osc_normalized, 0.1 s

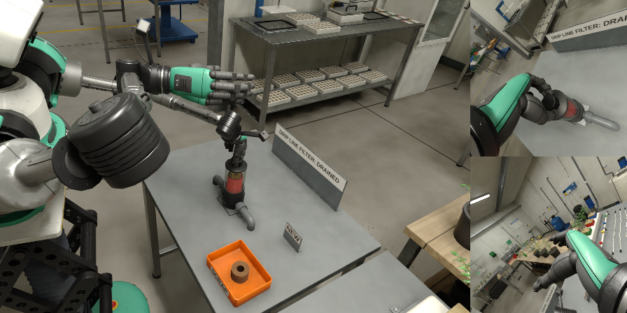R 476 -56 596, 92 36 -14, 38 -91 15, 96, tips 15 -12 123, 21 106 124, 4 106 125, -13 107 122, -28 104 102. L 578 106 212, 0 -2 -100, -54 -84 1, 34, tips 15 -22 125, 24 -70 126, 6 -72 126, -10 -40 66, -21 -39 59. Base. Camera 241 -728 910, 29 74 -61, 95 -31 8

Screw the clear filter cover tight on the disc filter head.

[0.000, 0.000, 0.000, 0.000, 0.000, 0.000, -1.00, 0.000, 0.000, 0.000, 0.000, 0.000, 0.000, 0.000, 0.000, 0.000, 0.000, 0.000, 0.000, 0.000, 0.000, 0.000, 0.000, 0.002, 0.002, -0.010, -0.002, -0.173, 0.64, 0.007, -0.088, -0.042, 0.001, 0.045, -0.017, -0.006, 0.041, -0.022, 0.000, 0.000, -0.006, 0.000, 0.000, 0.000, 0.000, 0.000, 0.000]
